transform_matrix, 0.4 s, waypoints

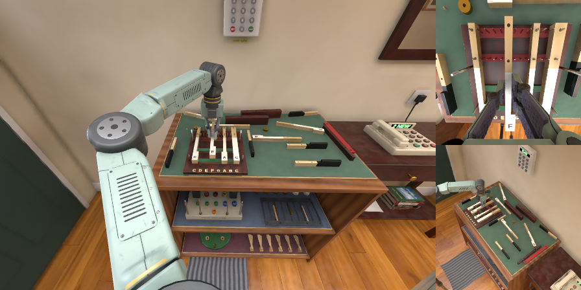R 781 -248 97, 1 1 -100, -42 -91 -1, 12. Base. Camera 234 -34 519, 71 -31 -64, -40 -92 0
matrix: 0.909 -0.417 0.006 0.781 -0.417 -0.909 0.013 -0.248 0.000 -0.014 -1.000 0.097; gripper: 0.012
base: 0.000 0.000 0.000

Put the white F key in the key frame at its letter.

matrix: 0.909 -0.416 0.006 0.781 -0.416 -0.909 0.012 -0.248 0.001 -0.014 -1.000 0.080; gripper: 0.000
